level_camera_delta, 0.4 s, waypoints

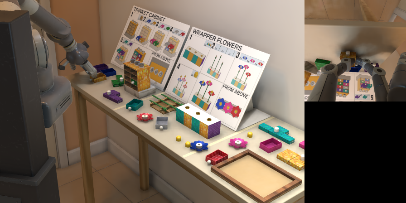R -287 854 1990, 41 86 31, -58 -2 81, 0, tips 0 -12 176, 30 125 157, 0 10 178, -30 125 157. Base. Camera 1680, -1 45 89, 100 2 0

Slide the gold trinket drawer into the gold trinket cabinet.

R505491478500499500500t500507496i500488510m500488494r500488510 B500500500
